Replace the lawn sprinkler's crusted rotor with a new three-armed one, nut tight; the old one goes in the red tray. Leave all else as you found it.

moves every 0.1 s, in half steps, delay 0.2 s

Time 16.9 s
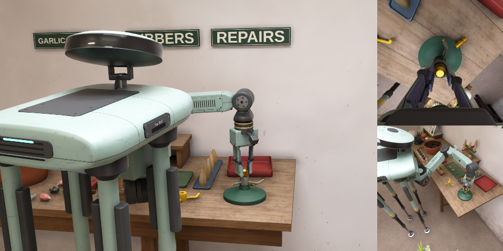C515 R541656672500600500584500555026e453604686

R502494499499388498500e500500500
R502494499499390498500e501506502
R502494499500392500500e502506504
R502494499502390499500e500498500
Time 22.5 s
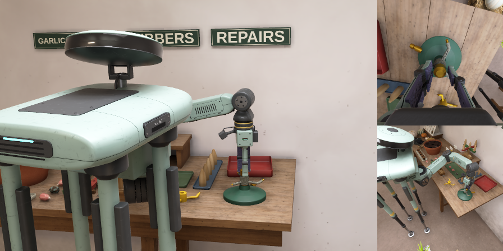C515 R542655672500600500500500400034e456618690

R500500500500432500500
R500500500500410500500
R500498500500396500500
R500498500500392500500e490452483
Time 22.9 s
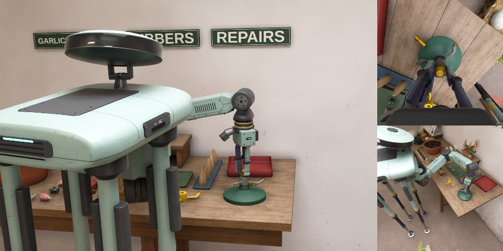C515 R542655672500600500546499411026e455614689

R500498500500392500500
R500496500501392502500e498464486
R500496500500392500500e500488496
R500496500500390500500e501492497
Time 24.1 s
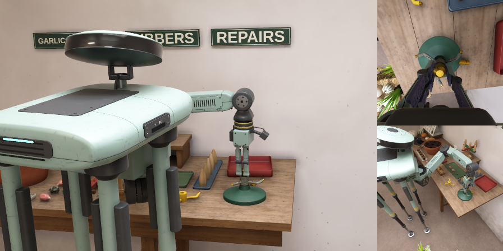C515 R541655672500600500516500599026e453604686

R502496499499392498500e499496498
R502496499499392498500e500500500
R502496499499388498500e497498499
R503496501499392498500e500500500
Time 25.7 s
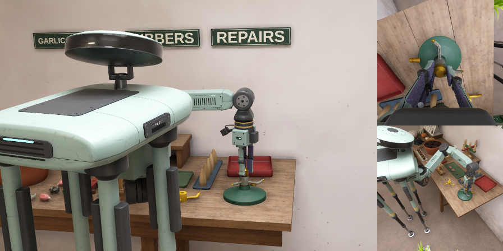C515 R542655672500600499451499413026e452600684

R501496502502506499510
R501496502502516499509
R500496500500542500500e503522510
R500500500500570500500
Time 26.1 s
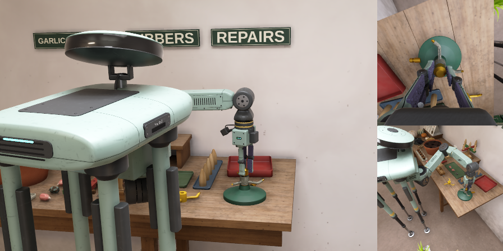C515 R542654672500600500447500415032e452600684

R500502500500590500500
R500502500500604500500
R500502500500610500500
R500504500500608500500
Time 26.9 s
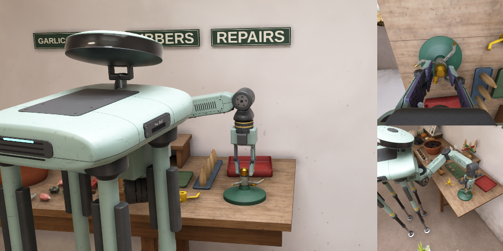C515 R542655672500600500411500546035e455613689

R498498501500608500500e496492497
R500500500500608500500
R500500500500610500500e497496499
R500502500500610500500e497498499
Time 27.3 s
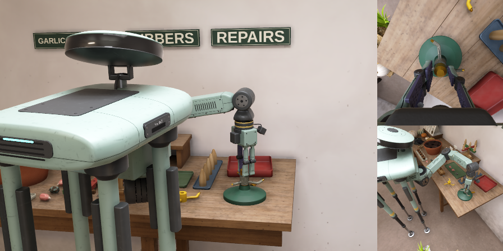C515 R542655672500600500474500597035e455613689

R500500500500608500500e501506502
R500500500500610500500e500500500
R500500500500608500500e496498500
R500500500500610500500e497496499
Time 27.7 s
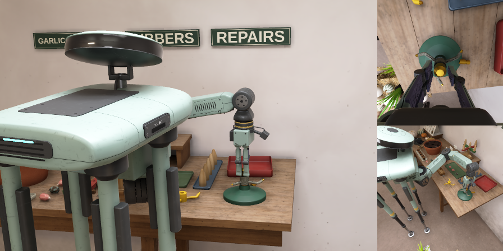C515 R542655672500600500554500584035e455613689

R500500500500608500500
R500500500500608500500e500500500
R500500500500612500500e502498499
R500498500500610500500e496490497
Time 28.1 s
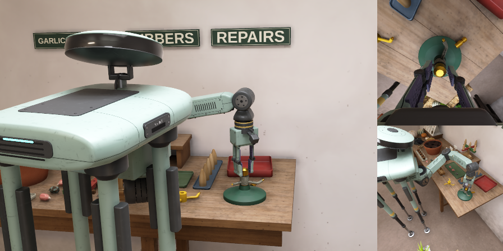C515 R542655672500600500599500516035e455613689

R500500500500610500500e500500500
R500500500500610500500e500500500
R500500500500608500500e500500500
R500500500500608500500
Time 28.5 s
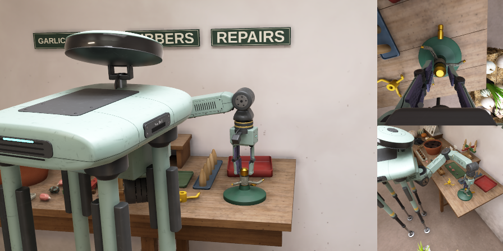C515 R542655672500600500578500437035e455613689

R500500500500608500500e505522506
R500500500500604500500e500500500
R500500500500564500500
hold
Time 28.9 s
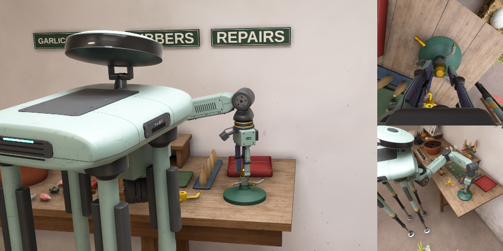C515 R542655672500600500509500400035e455615690

R500500500500504500500
R500500500
hold
R500500500500498500465
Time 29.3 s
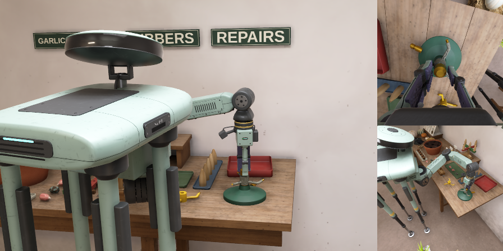C515 R542655672500600500498500400035e455615690

R500500500500494500500
R500500500500484500500
R500500500500458500500
R500500500500432500500e493470490
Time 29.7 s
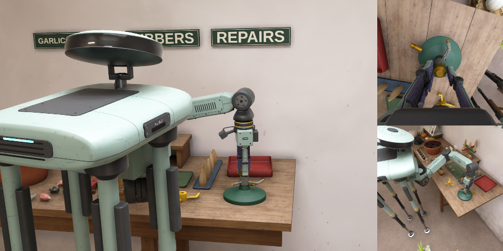C515 R542655672500600500504500400027e455614690

R500498500500412500500
R500498500500398500500
R500498500500392500500
R500496500500390500500e498480492
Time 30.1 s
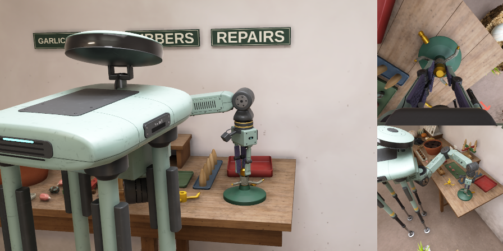C515 R542655672500600500563499422026e453607687

R500496500500390500500e499486494
R500496500500390500500e502498499
R499494498500390500500e501494497
R499494498500390500500e503500501
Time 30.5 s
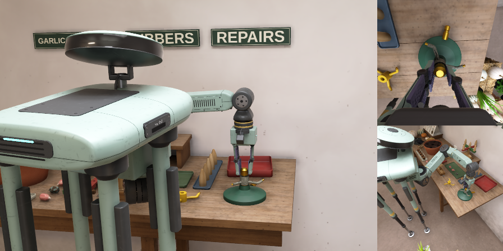C515 R542655672500600500600500495026e452604686

R501494497500390500500e503500501
R502494499498390501500e507502501
R502494499498392501500e502496499
R502494499500390500500e504500500
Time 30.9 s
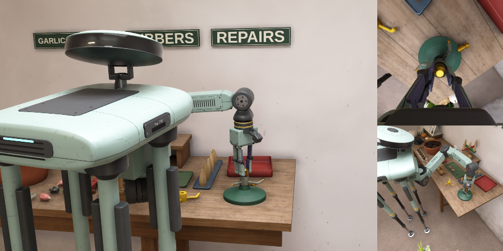C515 R541655672500600500571500570026e453604686

R502494499500390500500e501494497
R502494499499390498500e497498499
R502494499499388498500e499496498
R502494499499390498500e502500499
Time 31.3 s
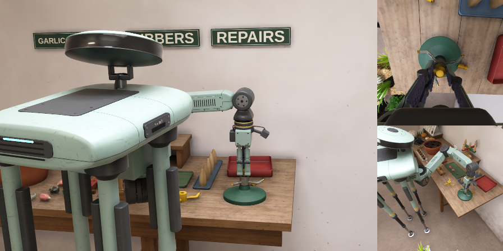C515 R541655672500600500496500600026e453604686

R502494499499388498500e499496498
R503494501499390498500e500500500
R503494501499390498500e502508504
R503494501499392498500e498502501
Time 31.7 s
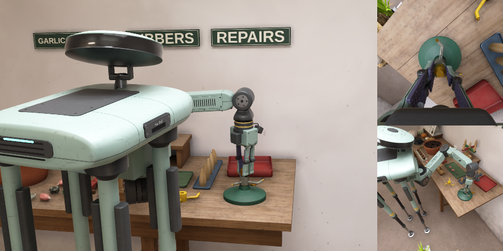C515 R541655672500600500422500563026e453603686

R503494501500390500500e500498500
R503494501502388499500e499496498
R503494501502390499500e499496498
R503494501502390499500e499494498
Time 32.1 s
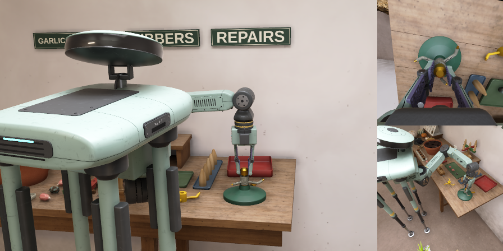C515 R541655672499600500401499486026e453604686

R501494502502392499500
R501494502502396499500
R501494502502436499500
R501494502502478499500
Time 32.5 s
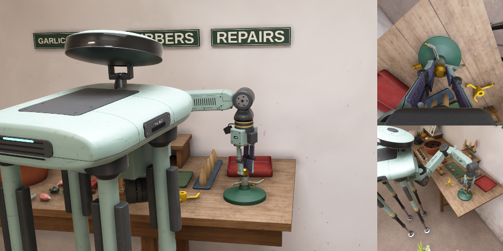C515 R542655672500600499442499418026e452599684

hold
hold
R501494502502506499510
R501494502502516499509e500510504
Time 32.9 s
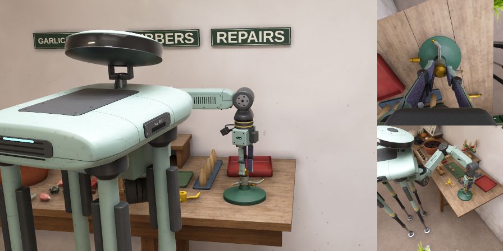C515 R542655672500600499451499413026e452598683

R500496500502542499500
R500502500500568500500
R500502500500584500500
R500502500500590500500
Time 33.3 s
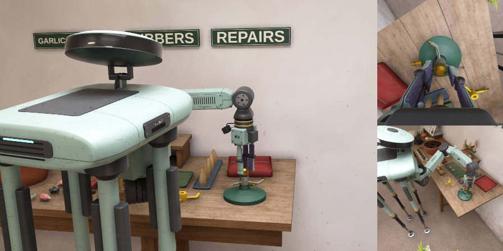C515 R542654672500600500427500432035e452602685

R500502500500596500500e510542517
R500502500500596500500
R500502500500596500500
R499502498500598500500e504516505
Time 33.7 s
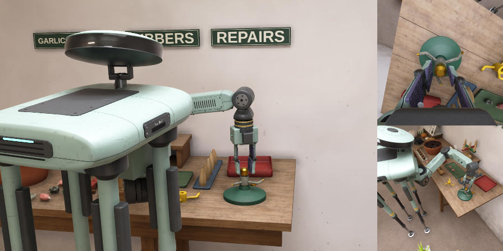C515 R542654672500600499400500496035e454610688

R500502500502596499500e500502500
R500500500502596499500e500500500
R500500500500596500500e499494498
R500500500500596500500
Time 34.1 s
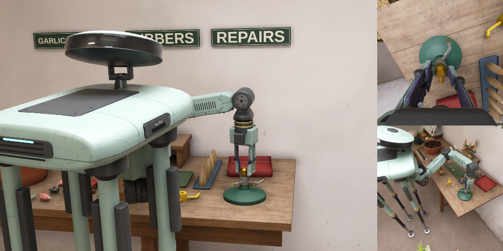C515 R542654672501600500424500564035e455612689

R500500500500596500500e498502501
R500500500500596500500e499494498
R500500500500596500500
R500500500500596500500e502498499
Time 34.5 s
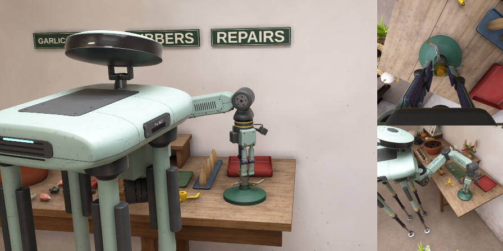C515 R542655672500600500487500599035e455612689

R500500500500596500500
R498498501500588500500e496486495
R500500500500556500500
hold
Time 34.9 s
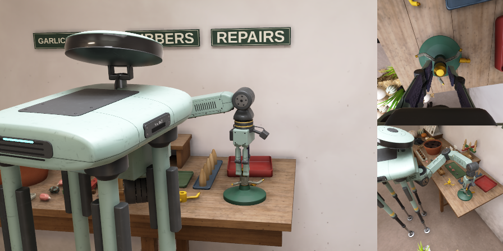C515 R542655672500600499554500584035e455612689

hold
hold
R500500500500494500465
R500500500500484500500
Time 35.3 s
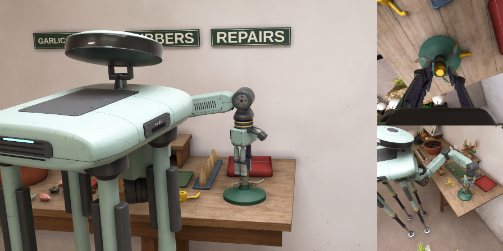C515 R542654672500600500562500579035e454611689

R500500500500460500500
R500500500500434500500
R500500500500416500500
R500498500500406500500
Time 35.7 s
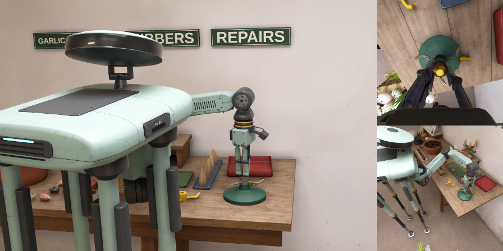C515 R542654672500600500536500593027e454608687

R499498498500404500500e499486494
R499498498500402500500
R499496498500404500500e504500500
R499496498500404500500e500500500
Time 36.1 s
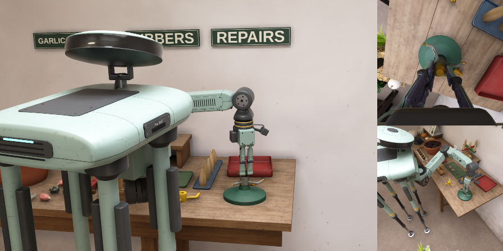C515 R542654672500600500465500594026e452603685

R499496498498404501500e502506504
R501494497500404500500e502498499
R501494497500406500500e500498500
R501494497499402498500e500500500
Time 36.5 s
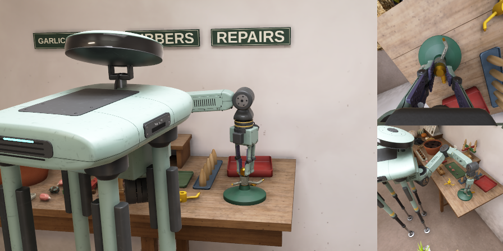C515 R542654672500600500411500547026e453603686

R501494497499404498500e501504502
R501494497499404498500e502500499
R503494496499404498500e498492496
R502494499500404500500e500500500
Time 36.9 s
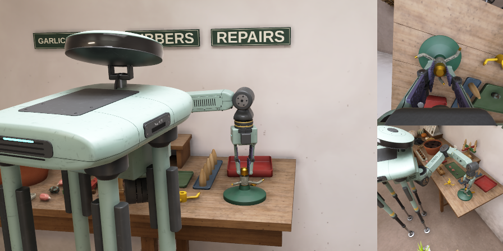C515 R541654672500600500403500475026e453604686

R502498499500404500500
R502500499499410498500e497476488
R502498499499444498500
hold
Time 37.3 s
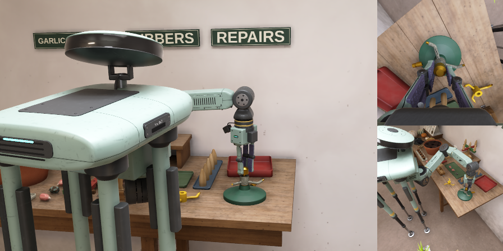C515 R541654672500600500443500418026e452600684

R503500501500498500500
hold
R502496499
R502484499
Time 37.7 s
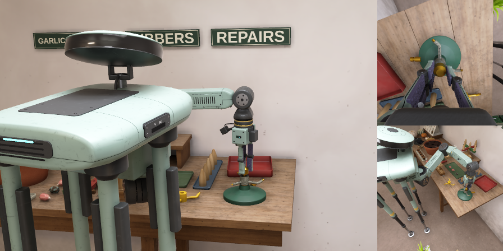C515 R541654672500600500451500413026e452599684

R502470504
R501464526
R500468551
R500480578
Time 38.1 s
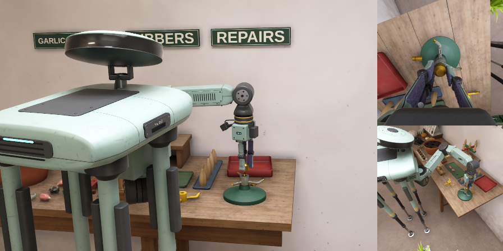C515 R542648674500600500451500413026e452598683

R498496594e503520510
R499506600
R500516598
R501542575
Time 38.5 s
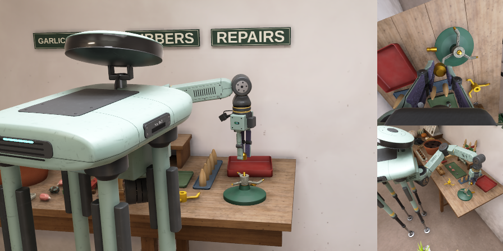C515 R541647694500600499451499413026e453601684

R499572554
R500588527
R500592509
R502576499
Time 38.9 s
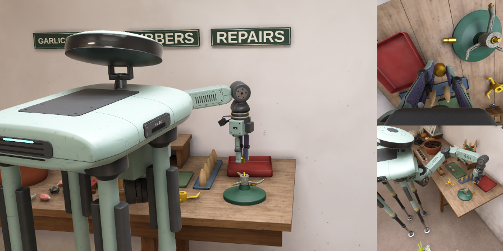C515 R541660706500600499451499413026e453608687

R501558497
R499542498
R500528500e495518504
R500514500e497514504
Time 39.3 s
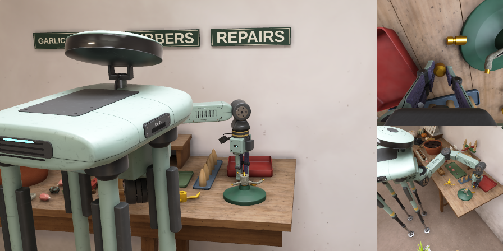C515 R542674706500600500450500413026e453614689

hold
hold
R500502500500500500521
hold
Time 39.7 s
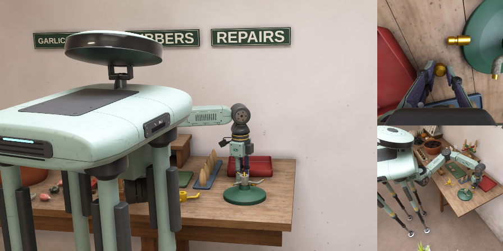C515 R542676706500600500450500413026e452616690

hold
hold
hold
hold
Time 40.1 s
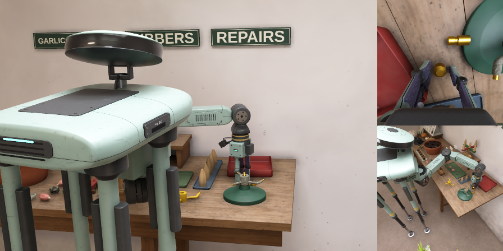C515 R542676706500600500450500413048e452616690

R500496500
R500482500
R500462500
R500440500
R500422500
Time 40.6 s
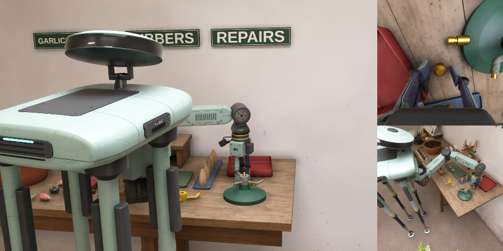C515 R542673706500600500450500413048e453614689

R500412496
R500408487
R501424460500502500500
R501446433500504500500
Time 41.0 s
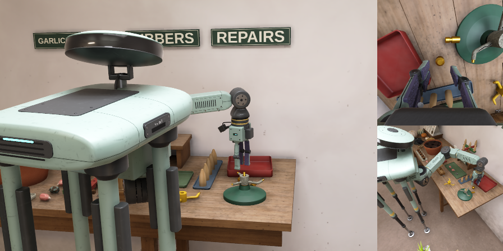C515 R542656705500600500450500413047e454605686

R500474416500504500500e494482492
R500492407498506501500
R501500404498506501500
R501504413500504500500
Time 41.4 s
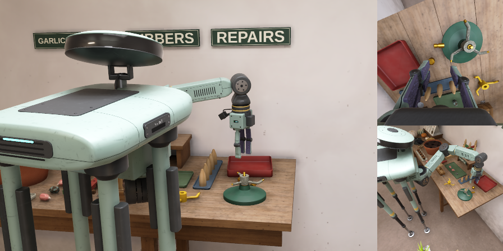C515 R542646690501600500448501415047e452600684

R500516436500504500500
R500526462
R501522484
R502510495
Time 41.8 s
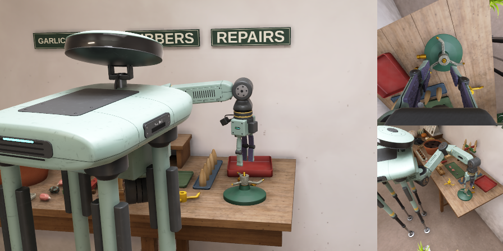C515 R541648673500600501445501416047e452598683

R500504500
hold
hold
R500500500
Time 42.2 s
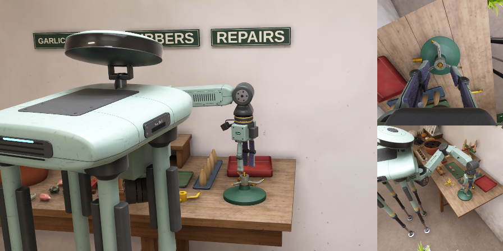C515 R542651672500600500445500416047e452599683

hold
hold
R500522500
R499542498
R500544500
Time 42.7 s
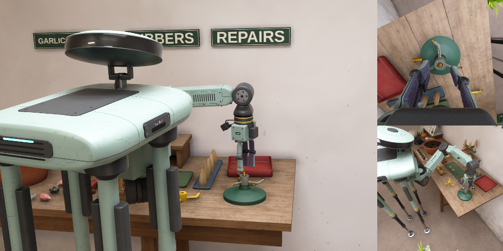C515 R542652672500600500445500416047e452599684

R500532500e502520508
R502516499
hold
R500500500
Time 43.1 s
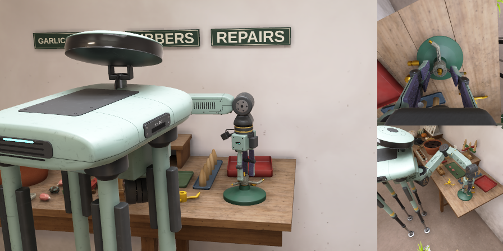C515 R542660672500600500445500416048e452603685

hold
R500500500500500500460
R500500500500500500460
R500500500500500500460
R500500500500500500460
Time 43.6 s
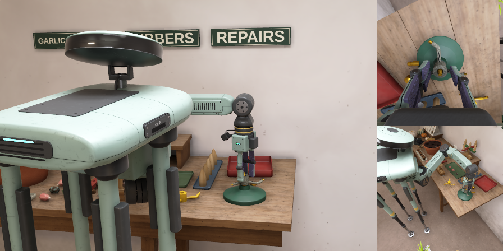C515 R542660672500600500445500416040e452603685

hold
hold
hold
hold
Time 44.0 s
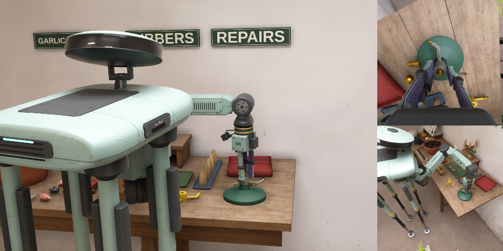C515 R542660672500600500445500416030e452603685

R500496500
R500478500
R500458500
R500448500
